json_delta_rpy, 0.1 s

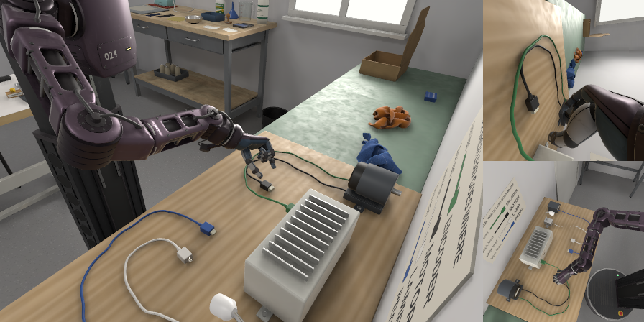R 542 1 78, 67 -23 -70, 33 94 0, 27, tips 13 12 104, 13 66 105, 5 36 62, -9 34 55, -18 33 48. Camera 704 -568 537, -30 74 -59, 92 40 3

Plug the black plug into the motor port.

{"arm": {"position": {"x": -5.6, "y": 5.4, "z": -9.2}, "little": {"little_x": 0.1, "little_y": -0.1, "little_z": 1.2}}}
